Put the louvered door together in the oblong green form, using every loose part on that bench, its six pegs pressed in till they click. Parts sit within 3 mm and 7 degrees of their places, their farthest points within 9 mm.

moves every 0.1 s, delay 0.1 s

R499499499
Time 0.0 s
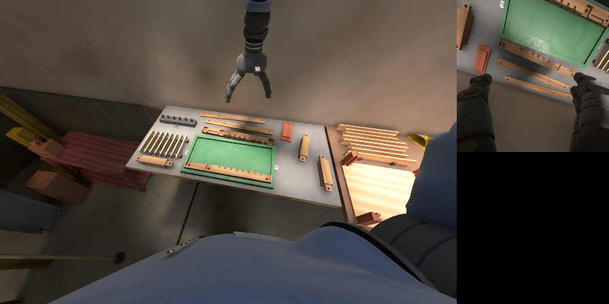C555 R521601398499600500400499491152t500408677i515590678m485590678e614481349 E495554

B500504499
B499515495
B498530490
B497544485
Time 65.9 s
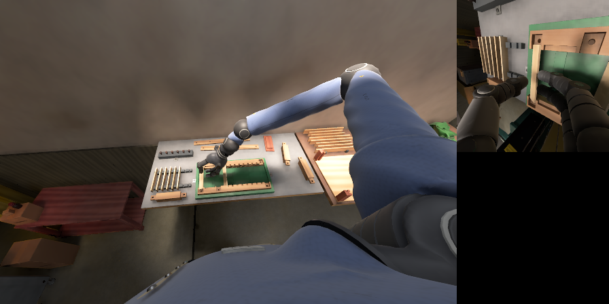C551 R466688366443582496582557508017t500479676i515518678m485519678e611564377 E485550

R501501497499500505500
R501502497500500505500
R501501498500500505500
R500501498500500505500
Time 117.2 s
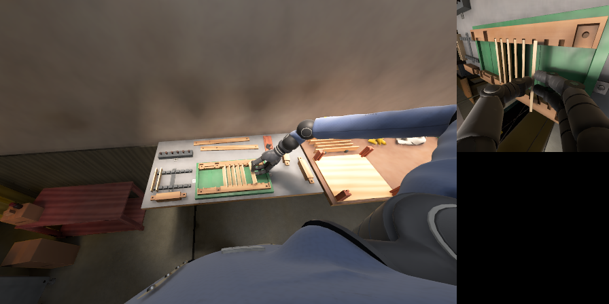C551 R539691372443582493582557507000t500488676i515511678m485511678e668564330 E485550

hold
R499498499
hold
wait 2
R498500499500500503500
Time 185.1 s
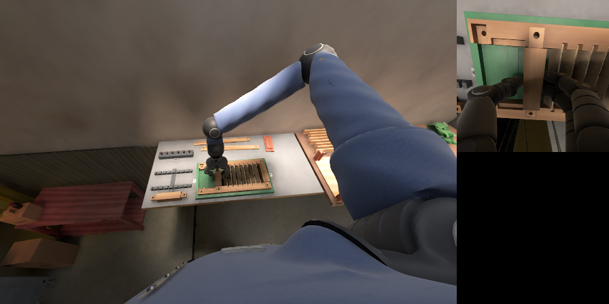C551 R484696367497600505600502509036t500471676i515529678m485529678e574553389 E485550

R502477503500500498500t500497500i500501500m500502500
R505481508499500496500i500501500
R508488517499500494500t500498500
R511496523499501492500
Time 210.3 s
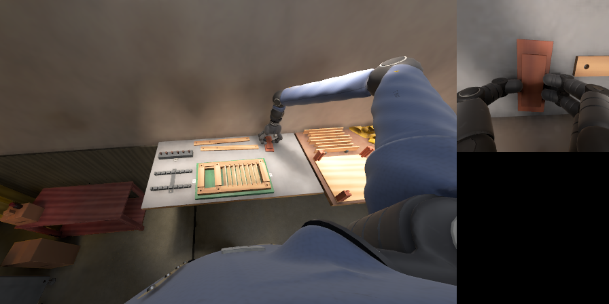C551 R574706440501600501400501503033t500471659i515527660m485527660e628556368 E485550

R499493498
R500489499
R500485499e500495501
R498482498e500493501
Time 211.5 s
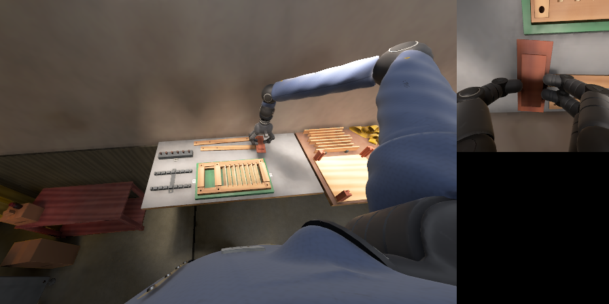C551 R551690424502600501400502500033t500471659i515526660m485526660e626545369 E485550

R452495465499499499500
R453500463499498499500
R452496465500498499500
R453496465e470503514
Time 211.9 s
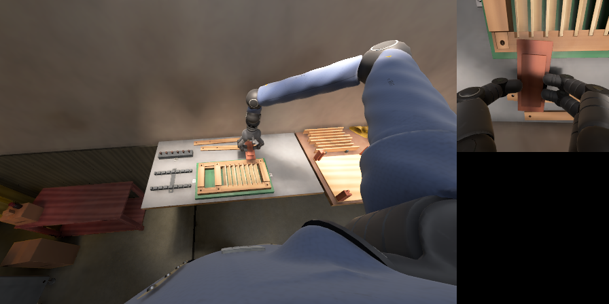C551 R532690409503600501400503498033t500471659i515526660m485526660e617547375 E485550

R453496465500498499500e466501515
R453497465e465504514
R453497465499498500500e464505515
R453498464499499499500e461507514
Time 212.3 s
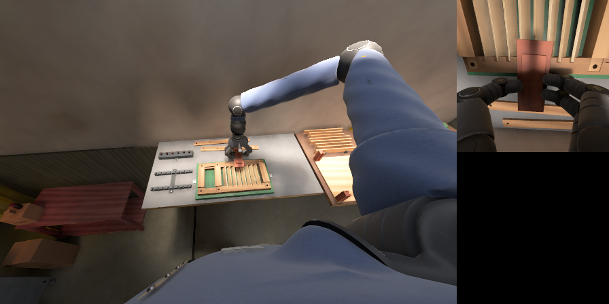C551 R513690395504600501400504496033t500471659i515526660m485526660e603548381 E485550

R453495466500498499500e458505513
R452497465e455506512
R453499464499498499500e453507511
R453496465e451506509
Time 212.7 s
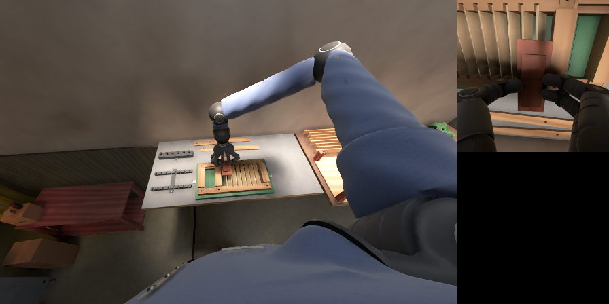C551 R493690381506600501400506494033t500471659i515526660m485526660e584551386 E485550

R454496466500499499500
R457498468500499500500
R469502476500499500500
R481506485500499500500
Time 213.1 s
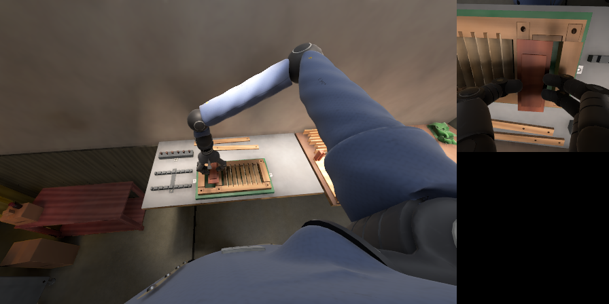C551 R476689368507600500401507492033t500471659i515526660m485526660e564553389 E485550

R491505493
hold
hold
hold
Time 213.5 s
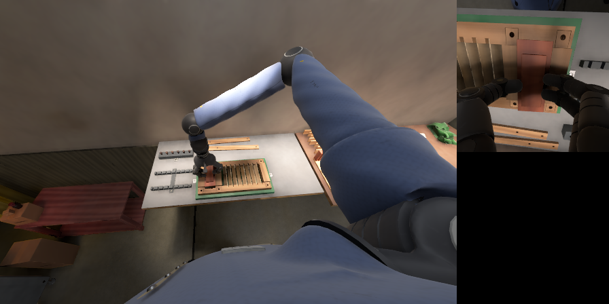C551 R472691365507600500401507492033t500471659i515526660m485526660e558555390 E485550

R499499498
R499501497500500498500
R499503497501499497500
R498504498501499497500
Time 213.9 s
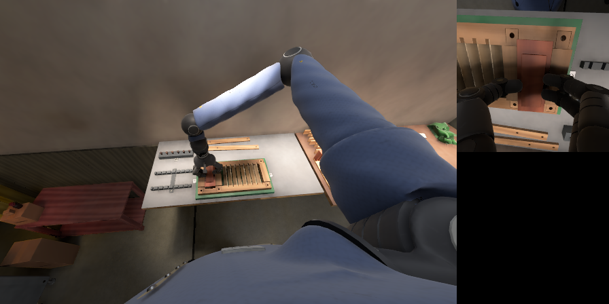C551 R472691365508600500401508491033t500471659i515526660m485526660e557556390 E485550

R498504499
R499503499500500498500e493500500
R499502499
R497500498
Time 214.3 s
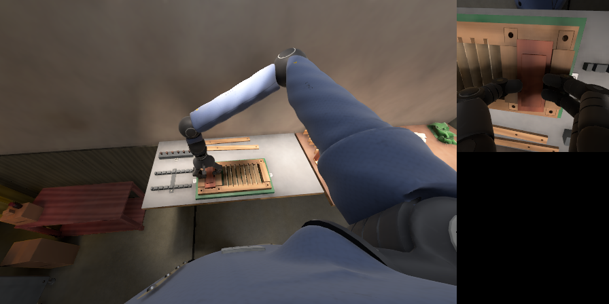C551 R472693365511599501401511491033t500471659i515526660m485526660e553556390 E485550

R498501497500500501500
R499502498
R501503499498500503500
R501503499497500506500
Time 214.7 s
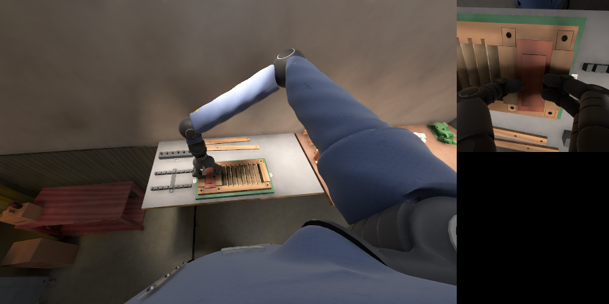C551 R472695364510599501401510491033t500470659i515526660m485526660e553557390 E485550

R501502500498500506500
R500501501499500504500
R499501500
R499503499
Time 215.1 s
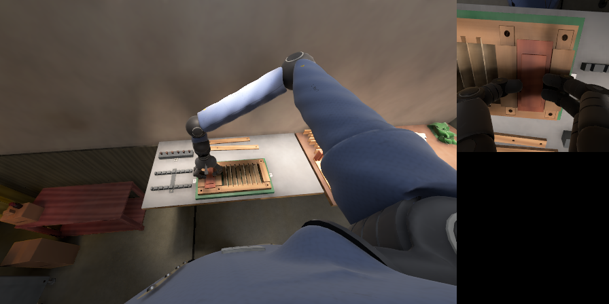C551 R472696365503600498400503491033t500470659i515526660m485526660e560559389 E485550

R499502498501500500500
hold
hold
hold
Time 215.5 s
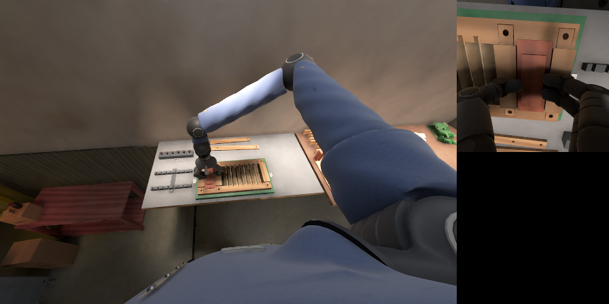C551 R472697365503600498400503491033t500470659i515526660m485526660e561560389 E485550

R499499499
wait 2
R499499499
hold
Rt500511494i500493497m500493497
hold
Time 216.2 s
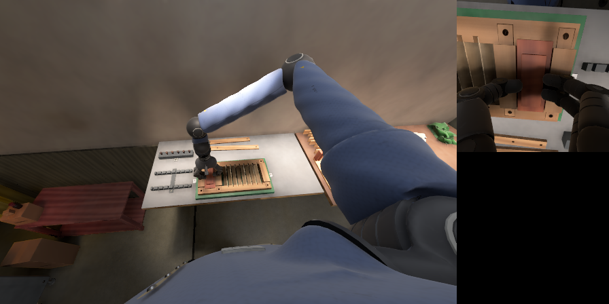C551 R472697365503600498400503491033t500470659i515526660m485526660e561560389 E485550

Rt500507496i500495498m500495498
Rt500502500i500499500m500499500
Rt500499500i500501500m500501500
Rt500497500i500503500m500503500
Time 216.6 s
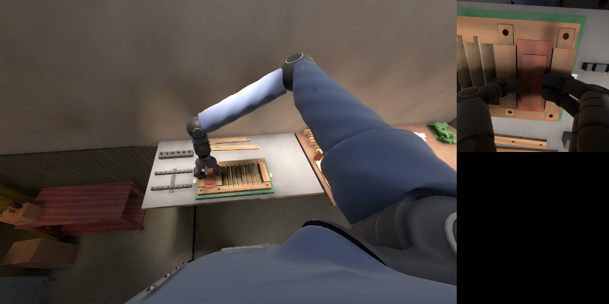C551 R472697365503600498400503491033t500470659i515526660m485526660e561560389 E485550

R499497498t500496500i500504500m500504500
R499492498t500495500i500505500m500506500
R500488499t500497500i500504500
R500487499
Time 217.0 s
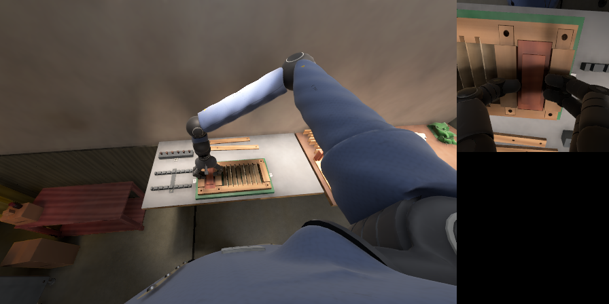C551 R472695365503600498400503491043t500466659i515531660m485531660e561560389 E485550

R500490499
R499494498
Rt500501500
hold
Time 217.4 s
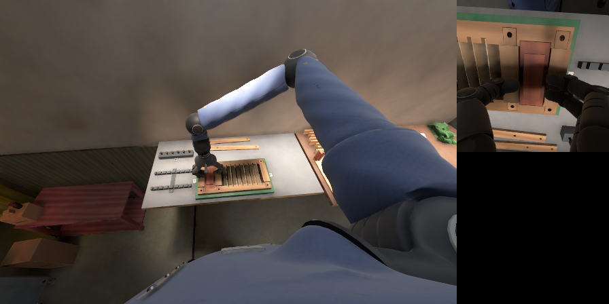C551 R472692365503600498400503491045t500465659i515533660m485533660e562557390 E485550

hold
R501488502500497500500e502490500
R504479507500493500500e508482500
R510483522500483500500e515481500
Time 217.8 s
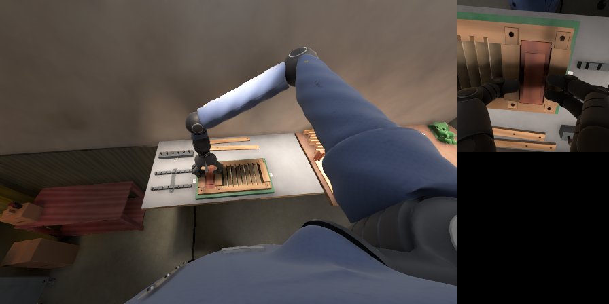C551 R472689366503600499401503488044t500466659i515533660m485533660e562556389 E485550

R518496536500474500500e522486499
R523503547500469501500
R524506549500468501500
R524506549500468501500e519492497
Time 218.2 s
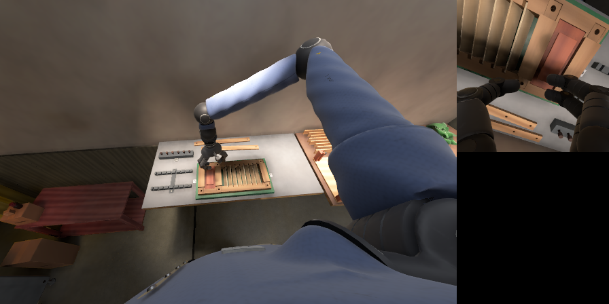C551 R480689382503600499412502452044t500466659i515533660m485533660e570549389 E485550

R523505548500467501500e517491497
R523505547500467501500e514491498
R524506548501467501500e510492498
R523505549501468501500
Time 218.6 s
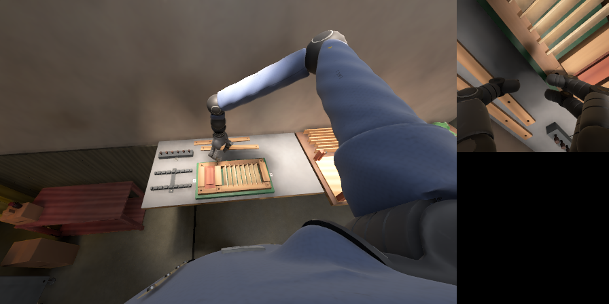C551 R490692403502600500444501417044t500466659i515533660m485533660e577546388 E485551

R524508547500468501500
R522507546500469501500e509509499
R520510541501471501500e508517499
R513515527501478501500
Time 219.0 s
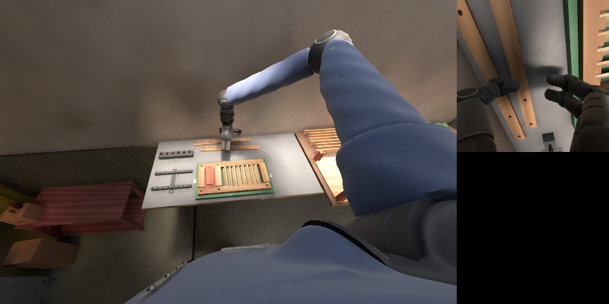C551 R500696423500600500486500401044t500466659i515533660m485533660e580544387 E485550

R506516513501486500500e499519501
R500508503501494500500
hold
R500500498
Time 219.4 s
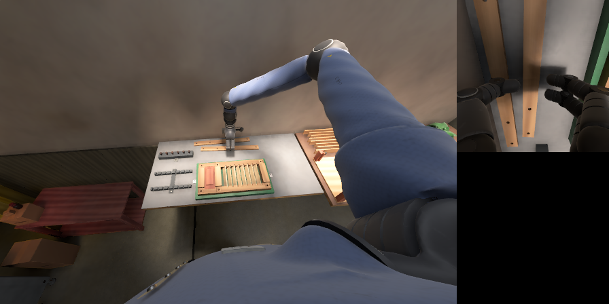C551 R503701429500600500504500400044t500466659i515533660m485533660e581550387 E485550

hold
hold
hold
R499508499
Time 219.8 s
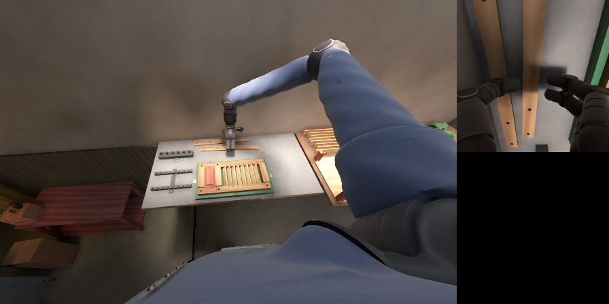C551 R503701429500600501503501400044t500466659i515533660m485533660e581550387 E485550

R499517499
R499519499
R499513499
R499506498
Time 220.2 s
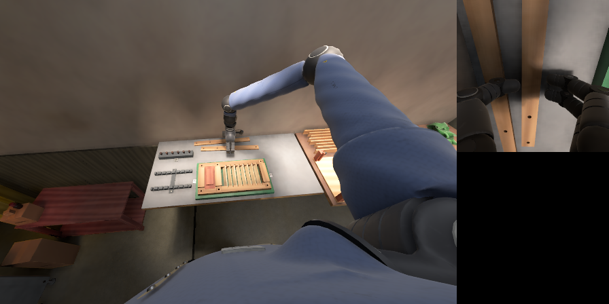C551 R503708429500600501503501400044t500466659i515533660m485533660e580554387 E485550

hold
hold
hold
hold
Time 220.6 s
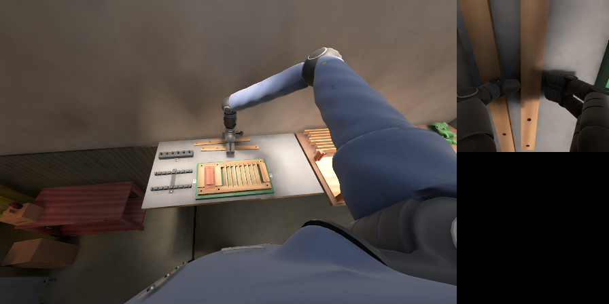C551 R503709429500600501503501400044t500466659i515533660m485533660e579555387 E485550

hold
Rt500510500i500491500m500492500
Rt500513500i500488500m500488500
Ri500488500m500488500
Rt500499499i500500499m500501500
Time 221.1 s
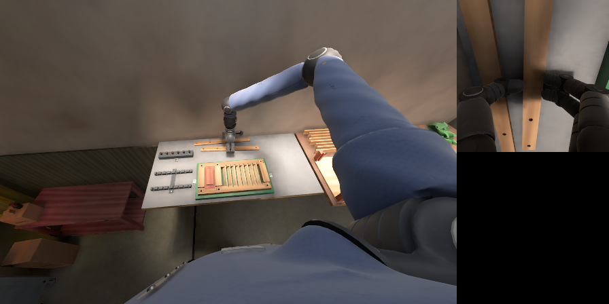C551 R503709429500600501503501400030t500474660i515526661m485526661e579555387 E485550

Rt500502496i500497497m500499497
Rt500507494i500495496m500496496
Ri500494497m500495497
Rt500509496i500492497m500493498
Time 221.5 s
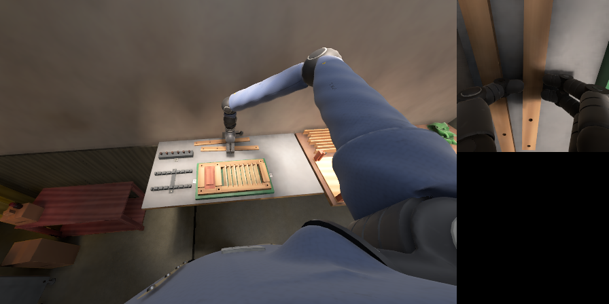C551 R503709429500600501503501400030t500473658i515526660m485526659e579555387 E485550

hold
Rt500510496m500492498
R499496499
R499492499
R499488499500499499500
R500486499
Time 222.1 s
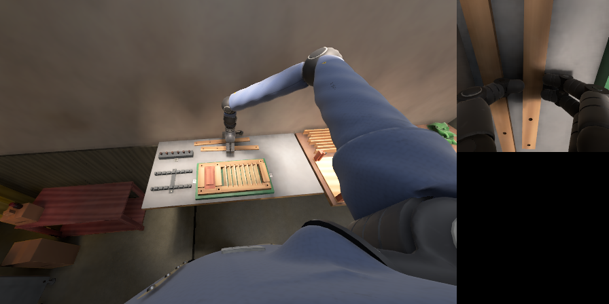C551 R503708429500600501503501400029t500474659i515525660m485525660e580555387 E485550

R500484494
R501483485
R501483472500499500500e512488498
R502484460500498500500e516488497
